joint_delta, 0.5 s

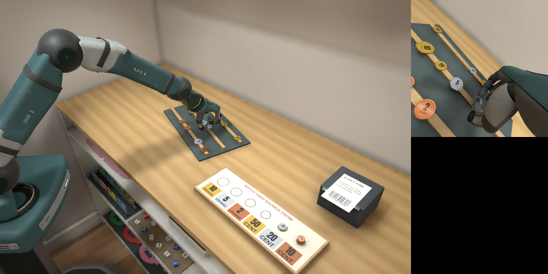R joints -35 39 92 13 0, 584 385 26, 0 0 -100, 82 57 0, 7, tips 18 31 107, 18 62 108, 7 44 69. Torso joints 553. Camera 605 -563 694, -3 80 -60, 100 0 -6

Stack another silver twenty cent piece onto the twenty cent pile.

R578460538501499493t500505498i501494497m500500495
